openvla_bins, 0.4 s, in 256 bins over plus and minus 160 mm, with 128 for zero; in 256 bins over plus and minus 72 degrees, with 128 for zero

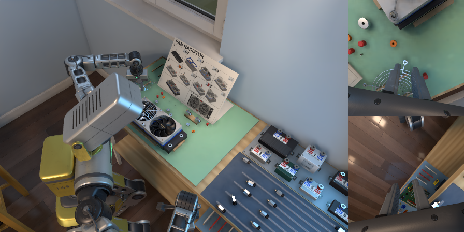R 39 395 993, 0 62 79, -8 -79 61, 27. L -196 -157 1506, -1 62 79, -100 1 -2, 22. Base. Camera 1938, 0 -62 -79

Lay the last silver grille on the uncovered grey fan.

128 128 128 128 128 128 62 128 131 133 128 128 128 51 128 128 128
